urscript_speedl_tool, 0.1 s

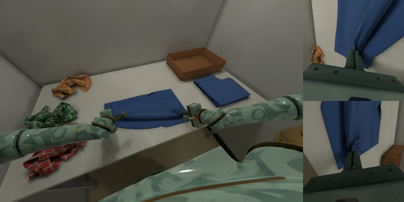R 190 500 309, -28 75 60, -29 -66 69, 4. L -218 506 283, -17 75 64, 21 67 -72, 4. Base. Head -20 52. Camera 548, 0 78 62, 100 0 0

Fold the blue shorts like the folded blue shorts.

speedl(in_tool([0.003, -0.044, 0.015, -0.16, 0.02, -0.06]), a=5) # right
rq_move(243) # right
speedl(in_tool([0.001, 0.019, 0.008, 0.12, 0.01, 0.01]), a=5) # left
rq_move(255) # left
set_base([0.000, 0.000, 0.00])
set_head([0.00, 0.00])
